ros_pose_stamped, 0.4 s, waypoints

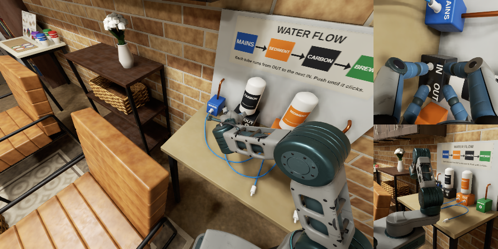R 627 260 105, 84 7 -54, 44 -67 60, 42, tips 0 -31 158, 31 0 158, 0 30 158, -31 0 157. Base. Camera 11 200 658, 62 32 -72, 46 -89 0
pose: {position: {x: 0.6272, y: 0.2600, z: 0.1051}, orientation: {x: 0.795, y: 0.373, z: 0.449, w: 0.166}}
gripper: {position: 0.0418}
thumb: {thumb_x: 0.0000, thumb_y: -0.0306, thumb_z: 0.1576}
index: {index_x: 0.0309, index_y: 0.0000, index_z: 0.1577}
middle: {middle_x: 0.0000, middle_y: 0.0302, middle_z: 0.1576}
ring: {ring_x: -0.0307, ring_y: 0.0000, ring_z: 0.1572}
base: {forward: 0.0000, left: 0.0000, turn_left: 0.000}

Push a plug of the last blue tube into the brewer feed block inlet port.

pose: {position: {x: 0.5831, y: 0.2355, z: 0.1143}, orientation: {x: 0.713, y: 0.559, z: 0.420, w: 0.056}}
gripper: {position: 0.0423}
thumb: {thumb_x: 0.0000, thumb_y: -0.0305, thumb_z: 0.1576}
index: {index_x: 0.0312, index_y: 0.0000, index_z: 0.1577}
middle: {middle_x: 0.0000, middle_y: 0.0296, middle_z: 0.1573}
ring: {ring_x: -0.0306, ring_y: 0.0000, ring_z: 0.1571}
base: {forward: -0.0002, left: 0.0000, turn_left: 0.000}
